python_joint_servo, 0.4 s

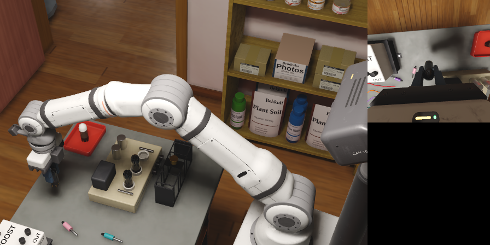R joints -9 44 75 0 61 3, 698 103 972, 0 1 -100, 11 -99 -1, 24. Torso joints 507. Base. Camera -14 794 2162, 28 -62 -73, -91 -41 0
arm.servo_j([-0.157, 0.763, 1.307, 0.008, 1.073, 0.047])
arm.gripper.move(0.024)
torso.move(0.507)
base.move(0.000, 0.000, 0.000)

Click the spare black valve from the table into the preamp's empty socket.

arm.servo_j([-0.044, 0.584, 1.564, 0.007, 0.996, -0.065])
arm.gripper.move(0.000)
